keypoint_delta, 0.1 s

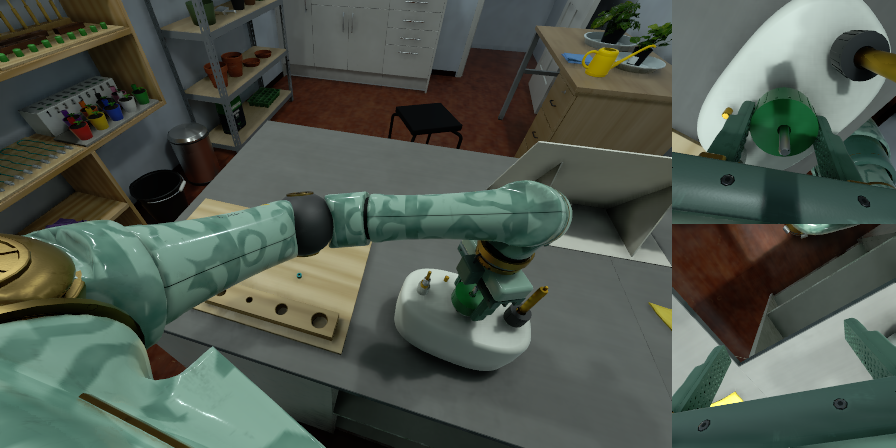R 369 409 -57, 0 100 0, -82 0 57, 110. L 235 459 247, 1 100 0, 14 0 -99, 55. Base. Head 35 47. Camera 598, 0 74 68, 100 0 0

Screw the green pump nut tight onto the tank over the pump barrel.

R500500500499499500499499500 L501499500467501514531500488 B500500500
